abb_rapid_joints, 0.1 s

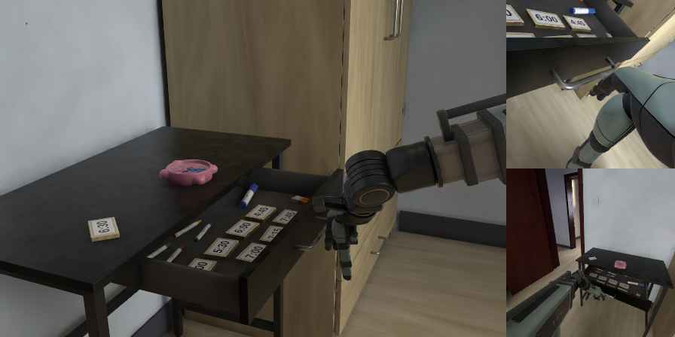R joints -61 72 28 17 -39 -67 91, 365 359 14, 0 1 -100, 96 -26 0, 96, tips 15 -12 123, 24 104 125, 6 106 126, -10 40 66. Torso joints 496. Camera -449 830 521, 89 -33 -33, -35 -94 -2
MoveAbsJ [-61.2,72.2,28.3,17.3,-39.1,-67.5,90.6], vmax, fine, tool0;
g_MoveTo 96.0;
Set_thumb [15.2,-12.5,122.9];
Set_index [23.7,104.3,124.8];
Set_middle [6.5,106.0,125.7];
Set_ring [-10.0,40.1,65.8];
Set_torso [495.8];

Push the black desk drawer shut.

MoveAbsJ [-61.1,72.3,28.9,17.9,-39.1,-67.5,90.5], vmax, fine, tool0;
g_MoveTo 95.8;
Set_thumb [15.3,-12.6,123.0];
Set_index [23.7,105.3,125.0];
Set_middle [6.4,105.4,125.6];
Set_ring [-9.9,40.1,65.9];
